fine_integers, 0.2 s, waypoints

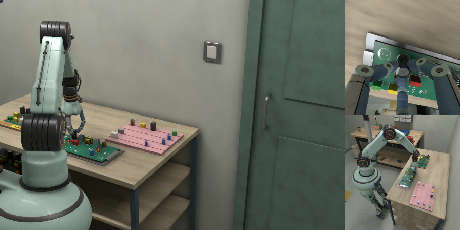R 435 281 59, 0 1 -100, -24 -97 -1, 17, tips 0 -15 145, 15 9 146, -15 8 146. Base. Camera -924 -955 918, 81 43 -40, 47 -88 1
43546,28090,5897,-31134,3719,56,1734,0,-1530,14546,1531,906,14582,-1475,830,14594,0,0,0

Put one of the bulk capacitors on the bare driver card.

43538,28083,5673,-31141,3720,74,243,0,810,13157,-1570,-796,12285,1720,-780,12197,3,0,0
